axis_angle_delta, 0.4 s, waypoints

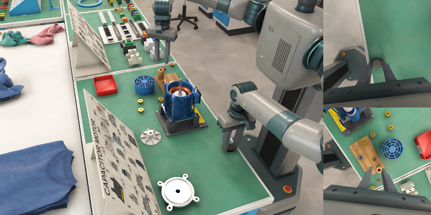R 517 -288 948, 0 0 -100, 79 -61 0, 35. L 411 214 835, 0 0 -100, 100 0 0, 35. Base. Camera 878 769 1621, -24 -71 -66, -95 32 0

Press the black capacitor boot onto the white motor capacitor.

right position: 0.0 0.0 0.0
left position: 0.1 -0.1 2.4; rotation: 0.15 -0.96 0.21 0.1; gripper: 0.0
base: 0.0 0.0 0.0
